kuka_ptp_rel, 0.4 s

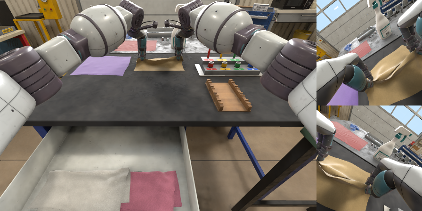R joints 125 17 -78 47 62 -65 33, 1084 -113 913, 1 1 -100, 100 -1 1, 0, tips 21 46 155, 30 65 156, 6 65 156. L joints 122 16 -72 50 56 -68 34, 1076 89 913, 2 0 -100, -100 0 -2, 0, tips 22 -49 154, 29 -67 156, 6 -64 154. Torso joints 276. Base. Head 0 40. Camera 264 0 1235, 77 0 -64, 0 -100 0

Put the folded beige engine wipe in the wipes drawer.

R: PTP_REL {A1 0.34, A2 0.01, A3 0.21, A4 0.06, A5 0.06, A6 -0.44, A7 -0.11}
L: PTP_REL {A1 0.35, A2 -0.07, A3 0.21, A4 -0.12, A5 0.10, A6 -0.38, A7 -0.21}
